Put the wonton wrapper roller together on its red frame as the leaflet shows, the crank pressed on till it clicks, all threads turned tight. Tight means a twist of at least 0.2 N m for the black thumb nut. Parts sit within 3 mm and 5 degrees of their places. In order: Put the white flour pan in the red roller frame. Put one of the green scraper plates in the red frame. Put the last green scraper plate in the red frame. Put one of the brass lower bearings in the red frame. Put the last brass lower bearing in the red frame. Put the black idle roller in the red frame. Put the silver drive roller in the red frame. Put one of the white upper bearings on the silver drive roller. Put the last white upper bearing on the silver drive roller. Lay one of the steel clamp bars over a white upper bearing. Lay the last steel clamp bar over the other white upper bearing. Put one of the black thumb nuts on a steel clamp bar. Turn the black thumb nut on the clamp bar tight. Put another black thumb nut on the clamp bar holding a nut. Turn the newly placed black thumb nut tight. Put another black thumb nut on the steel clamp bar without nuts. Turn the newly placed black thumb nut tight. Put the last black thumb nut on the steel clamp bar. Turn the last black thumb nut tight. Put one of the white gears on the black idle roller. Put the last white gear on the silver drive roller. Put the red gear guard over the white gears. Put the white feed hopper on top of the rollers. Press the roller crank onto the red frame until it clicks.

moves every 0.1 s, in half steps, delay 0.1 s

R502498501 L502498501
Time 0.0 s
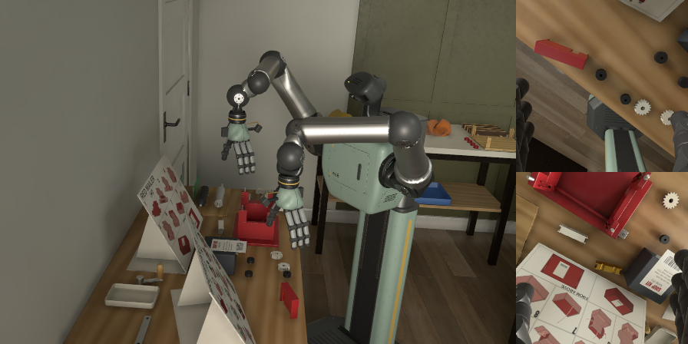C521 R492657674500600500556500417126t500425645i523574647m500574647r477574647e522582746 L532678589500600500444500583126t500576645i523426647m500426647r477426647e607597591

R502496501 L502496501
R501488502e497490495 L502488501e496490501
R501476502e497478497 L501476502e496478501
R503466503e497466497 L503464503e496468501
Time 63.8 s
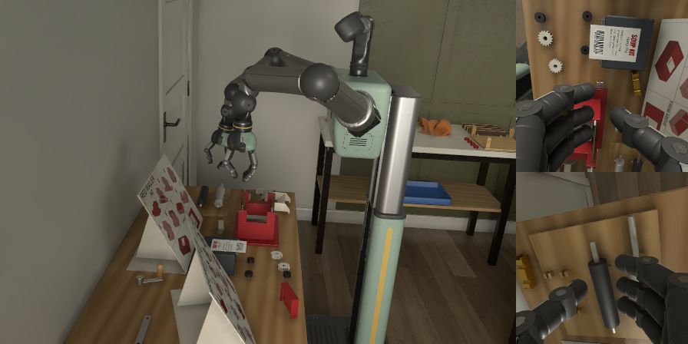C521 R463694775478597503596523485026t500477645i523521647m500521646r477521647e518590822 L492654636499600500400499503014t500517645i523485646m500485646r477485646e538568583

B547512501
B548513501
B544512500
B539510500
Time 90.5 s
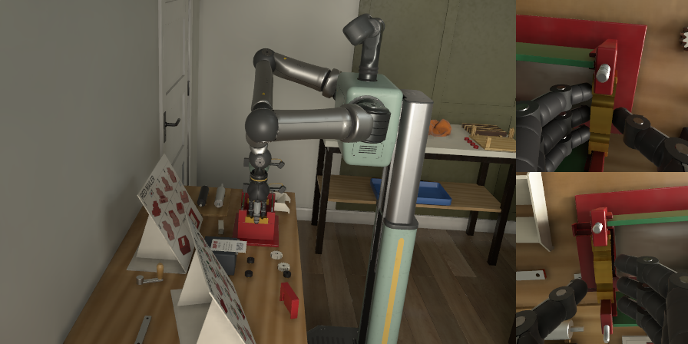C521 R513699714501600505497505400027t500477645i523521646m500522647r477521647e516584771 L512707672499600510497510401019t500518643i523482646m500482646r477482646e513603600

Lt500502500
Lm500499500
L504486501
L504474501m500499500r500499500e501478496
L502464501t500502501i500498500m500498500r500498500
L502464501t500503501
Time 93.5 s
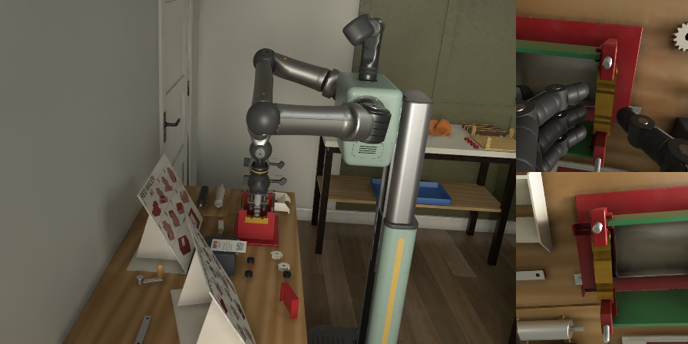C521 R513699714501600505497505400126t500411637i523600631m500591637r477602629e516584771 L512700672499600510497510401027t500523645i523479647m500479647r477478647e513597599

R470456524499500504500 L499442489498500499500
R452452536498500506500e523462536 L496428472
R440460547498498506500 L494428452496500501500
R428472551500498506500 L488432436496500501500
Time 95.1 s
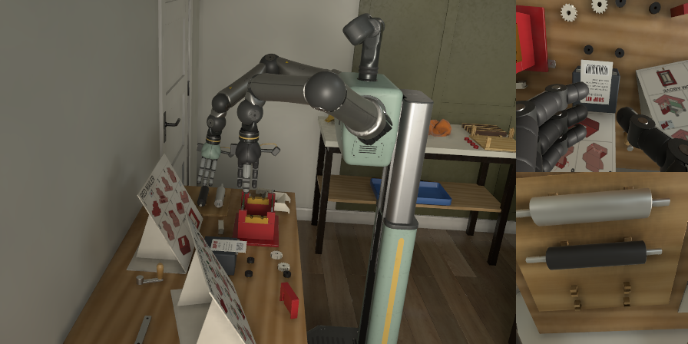C521 R459705753485599500499500400126t500411637i523600631m500591637r477602630e522597791 L502655619500600501496501400027t500523645i523479647m500479647r477478647e551569565

R496554507
R502528501 L504498501
R504506499
hold
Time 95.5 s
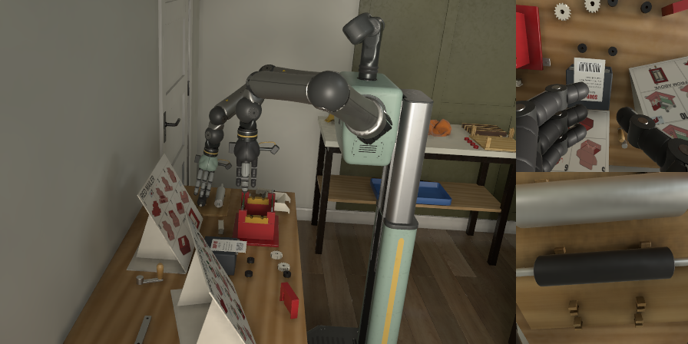C521 R457715754483599500499500400126t500411637i523601631m500591637r477602630e521603791 L501654617500600501497501400027t500523645i523479647m500479647r477478647e551569564

R502498501
hold
R502504501
R502508499
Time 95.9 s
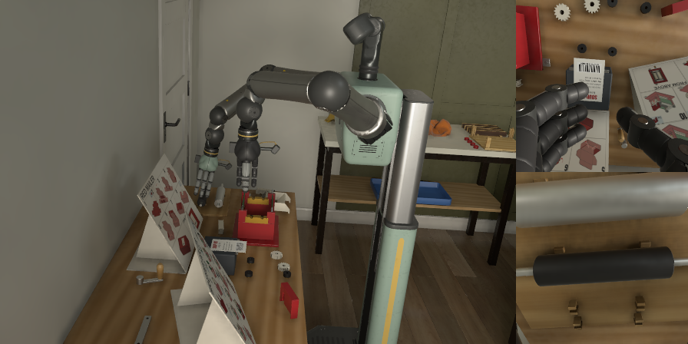C521 R457715754483598500499500400126t500411637i523601631m500591637r477602630e521603791 L501654617500600501497501400027t500523645i523479647m500479647r477478647e551569564

R502510499
R502508501
R502508501
R502510501
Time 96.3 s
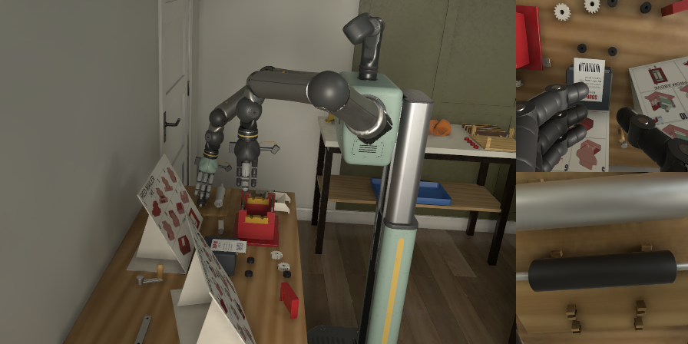C521 R457717754483598500499500400126t500411637i523601631m500591637r477602630e521605790 L501654617500600501497501400027t500523645i523479647m500479647r477478647e551569564

R504510501
R504510501
R502510501
R502510499
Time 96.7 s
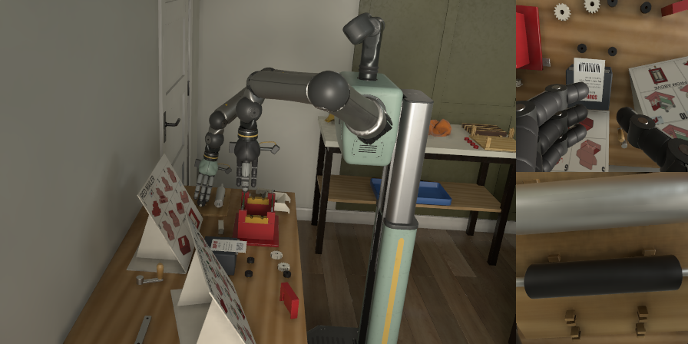C521 R457720754483598500499500400126t500411637i523601631m500591637r477602630e521606789 L501654617500600501497501400027t500523645i523479647m500479647r477478647e551569564

hold
R502500501
Ri500503497
hold
Rt500507504i500502498m500487507r500500499
Rt500515509m500480510
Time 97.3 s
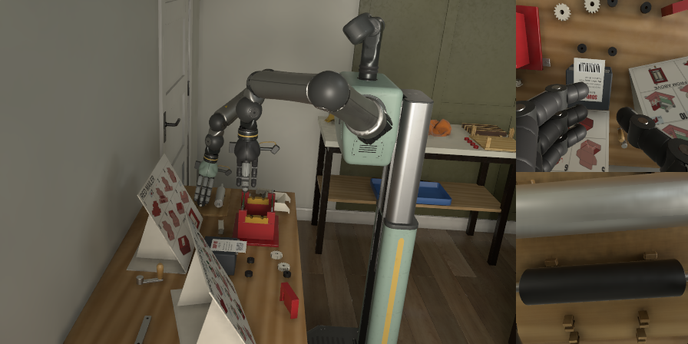C521 R457721754483598500499500400126t500411637i523601631m500591638r477602630e520607789 L501654617500600501497501400027t500523645i523479647m500479647r477478647e551569564

Rt500523511i500500499m500469512r500499501
Rt500532511i500498502m500453511r500498501
Rt500543510i500496504m500435505r500496503
Ri500495504m500436505r500494505
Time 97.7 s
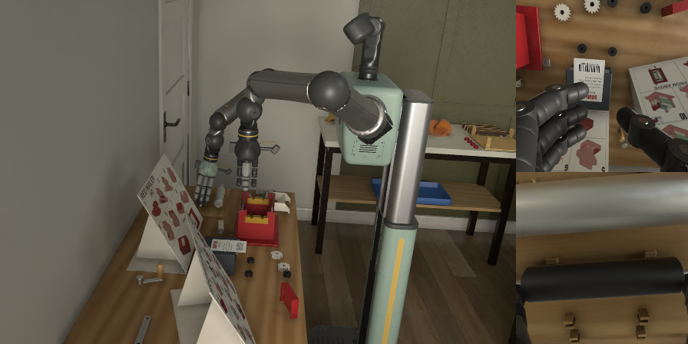C521 R457720754482598500499500400126t500421643i523597634m500578644r477597634e521607789 L502654617500600501497501400027t500523645i523479647m500479647r477478647e551569564

Rt500540509i500494504m500437505r500494505
Rt500539509i500494504m500439506r500493505
Ri500495504
Rt500538509i500493504m500440506
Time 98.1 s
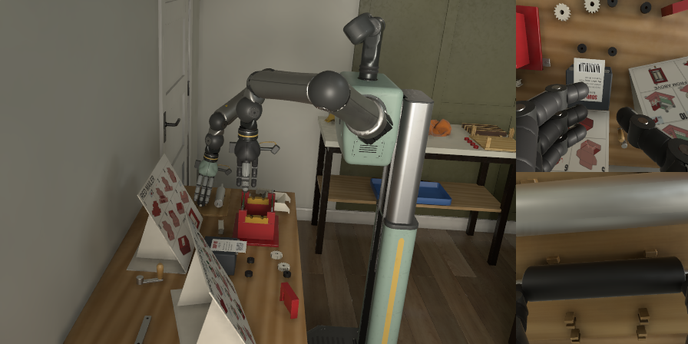C521 R457720754482598501499501400126t500421643i523590639m500578644r477590639e520606789 L502654617500600501497501400027t500523645i523479647m500479647r477478647e551569564

R504484499r500496502
R506454495i500496502r500496503
R510422488t500537509i500496502r500495503e509450513
R521404479i500496502r500497502e509442511
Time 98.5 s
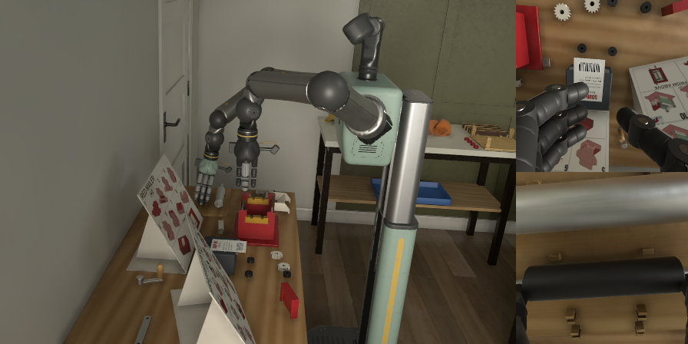C521 R458714753483598500499500400126t500421643i523584642m500578644r477587641e522601791 L501654617500600501497501400027t500523645i523479647m500479647r477478647e551569564

R532400470i500496502r500501499e510448509
R537402459i500497501r500501499e508448502
R541414456e506454495
R539416455i500497501r500498501e506454493
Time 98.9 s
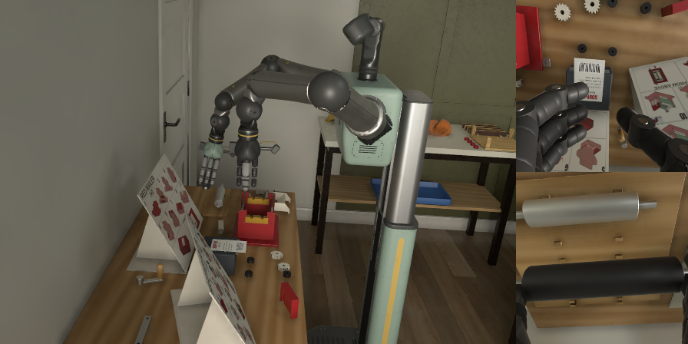C521 R465694746482598500499500400126t500421643i523580644m500578644r477585642e524589793 L502654617500600501497501400027t500523645i523479647m500479647r477478647e551569564

R547426447r500497502e502460486
R556440438498502499500e498464479 L502498501
R563462429e490478470
R566480426r500500499
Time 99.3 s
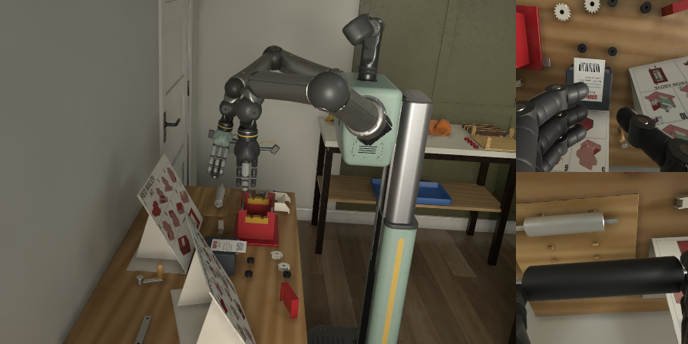C521 R475680733482598500498500400126t500421643i523578645m500578645r477583644e525581790 L501654617500600501497501400027t500523645i523479647m500479647r477478647e551569565

R569492425501500498500
R569496425r500500499
R569498423r500496502
R567496422e478494435
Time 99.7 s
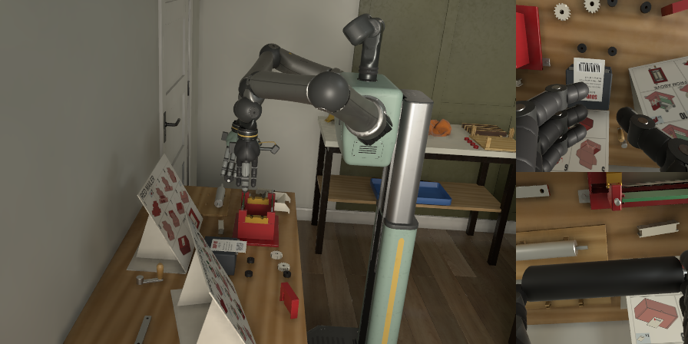C521 R490679716483599501498500400126t500421643i523578645m500578645r477582643e520581780 L501654617500600501497501400027t500523645i523479647m500479647r477478647e551569565

R567496424500502500500e483474424
R571496425e488468417
R561516435e485494424
R549542448e481528432
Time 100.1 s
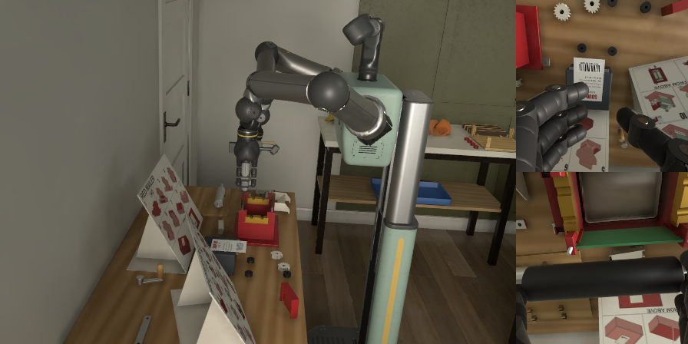C521 R504679699483598501497501400126t500421643i523578645m500578645r477578645e516577763 L501654617500600501497501400027t500523645i523479647m500479647r477478647e551569565

R530556469e482540455
R513550491e489538476
R504532501e494524492
R503510503
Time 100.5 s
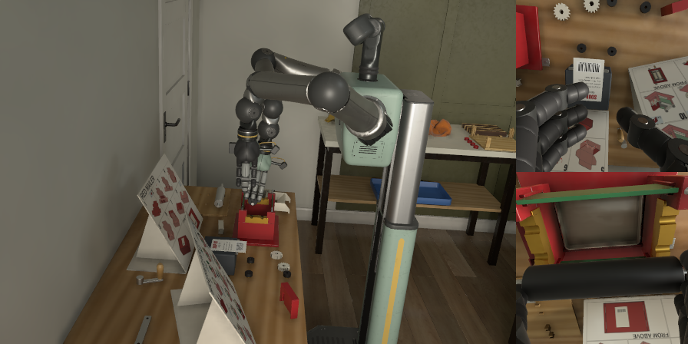C521 R509691693483599501497501400126t500421643i523578645m500578645r477578645e513584756 L501654617500600501497501400027t500523645i523479647m500479647r477478647e551569565

hold
hold
Rt500537509i500503499m500439506r500503498
Ri500515492r500516491
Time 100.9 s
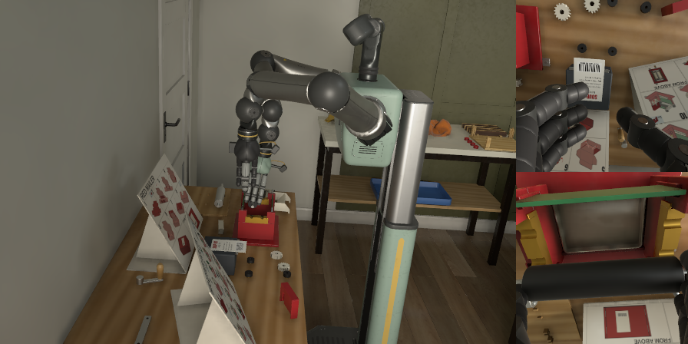C521 R509691693483599501497500400126t500421643i523578645m500578645r477578645e513584756 L501654617500600501496501400027t500523645i523479647m500479647r477478647e551569565

Ri500521487r500521487
Ri500520486r500520486
Ri500513489r500513490
Ri500507494
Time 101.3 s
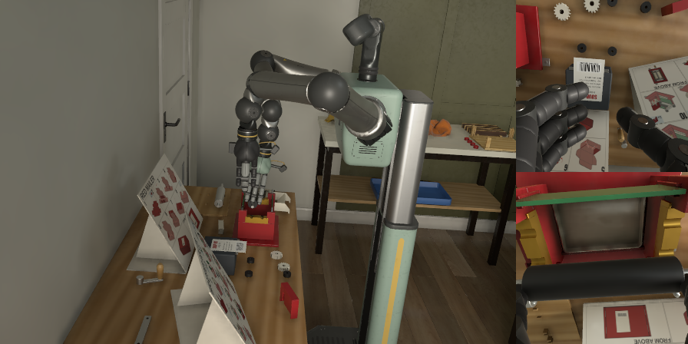C521 R509692693483599501497500400126t500421643i523599632m500578645r477599632e513584756 L501654617500600501497501400027t500523645i523479647m500479647r477478647e551569565

hold
hold
Rm500440506
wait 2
R501514502500502500500
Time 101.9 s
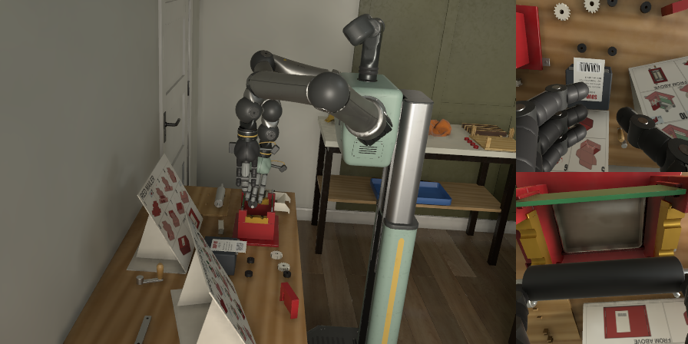C521 R509692693483599501497500400126t500421643i523604628m500578645r477604628e513584756 L501654617500600501497501400027t500523645i523479647m500479647r477478647e551569565

R501530502
R502536501501502502500
R502532501
R502522501500500500500
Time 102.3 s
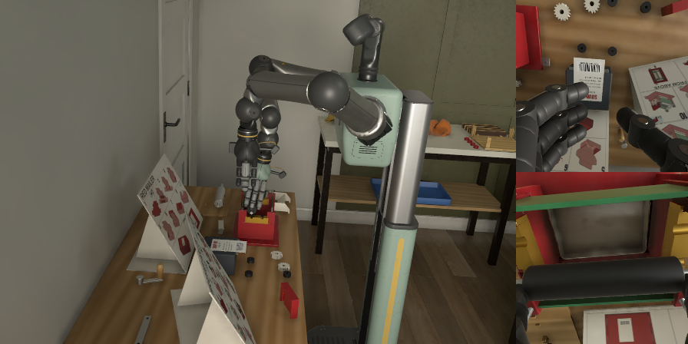C521 R509699693482598502496501400126t500421643i523604628m500578645r477604628e512590754 L501654617500600501497501400027t500523645i523479647m500479647r477478647e551569565

R504512501
R504508501
R504506501
hold
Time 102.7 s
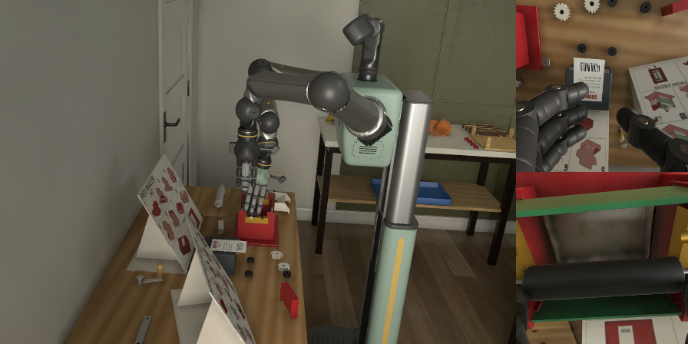C521 R509702693483598502496501400126t500421643i523604628m500578645r477604628e512592753 L501654617500600501497501400027t500523645i523479647m500479647r477478647e551569565

hold
R501498502t500508503m500469508
Rt500487492m500518490
Rt500483488m500521487
Rt500482486m500521487
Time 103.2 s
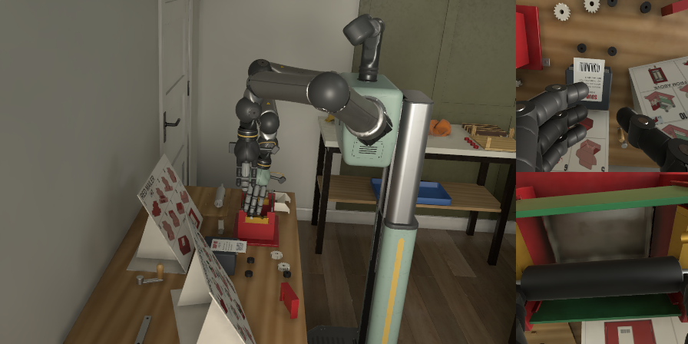C521 R509702693483598501496501400126t500413638i523604628m500588640r477604628e512592754 L501654617500600501497501400027t500523645i523479647m500479647r477478647e551569565

R501502502t500493494
Rt500501501m500500501
Rt500506505m500495504
Rm500494505
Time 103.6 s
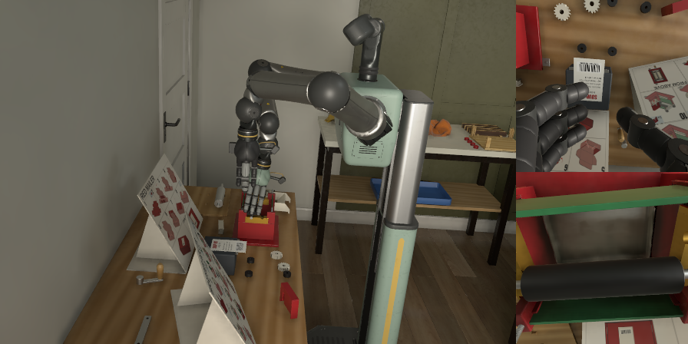C521 R509703693483598502496501400126t500406633i523604628m500597633r477604628e512592753 L501654617500600501497501400027t500523645i523479647m500479647r477478647e551569565

hold
R504498501m500498501
hold
hold
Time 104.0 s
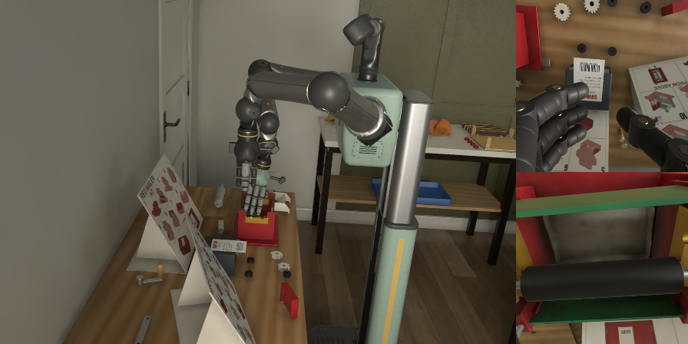C521 R509703693483598502496501400126t500410636i523604628m500592638r477604628e512592753 L501654617500600501497501400027t500523645i523479647m500479647r477478647e551569565

R501482502
R501466502
R501464502e505472504
R502468501
